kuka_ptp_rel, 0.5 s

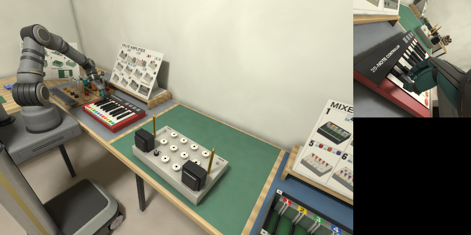R joints -49 35 -25 104 -19 70 131, 409 81 62, -6 -3 -100, -12 -99 4, 18, tips 12 24 105, 18 55 105, 3 54 106. Torso joints 541. Base. Camera -95 -899 610, 66 50 -56, 63 -78 5

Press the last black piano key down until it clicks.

PTP_REL {A1 -0.92, A2 -7.23, A3 0.52, A4 8.13, A5 -1.26, A6 -9.88, A7 -1.29}
GRIP(18.5)
